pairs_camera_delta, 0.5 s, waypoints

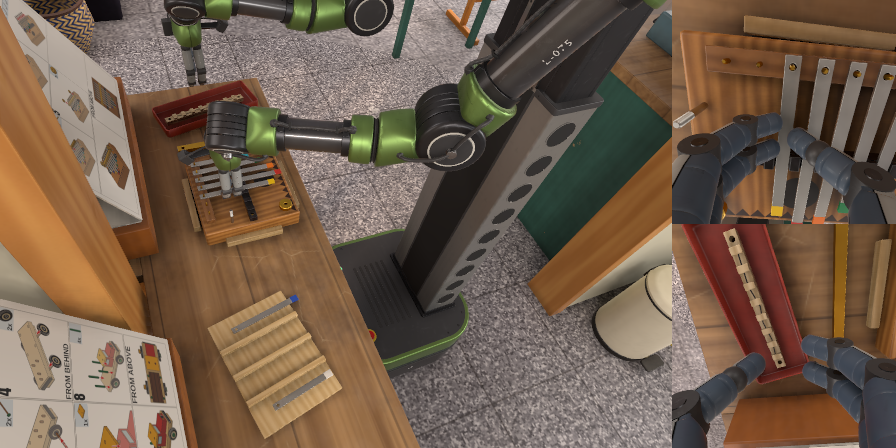R -323 -342 1018, -12 58 81, 37 78 -50, 28, tips 0 -23 145, 12 22 147, -12 22 147. L -224 -79 935, -12 58 81, -38 -78 50, 4, tips 0 11 145, 12 -10 146, -12 -10 146. Base. Camera 808, 12 -58 -81

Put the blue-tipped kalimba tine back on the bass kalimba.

R: position x=+0 y=+0 z=+0 grip=+1 thumb thumb_x=+0 thumb_y=+0 thumb_z=+1 index index_x=+0 index_y=+0 index_z=+0 middle middle_x=+0 middle_y=+0 middle_z=+0 | L: position x=+13 y=+0 z=-35 rotation rx=-0.1 ry=+0.5 rz=-0.5 grip=+1 thumb thumb_x=+0 thumb_y=+1 thumb_z=+0 index index_x=+0 index_y=-1 index_z=+0 middle middle_x=+0 middle_y=-1 middle_z=+0 | base forward=+0 left=+0 turn_left=+0.0
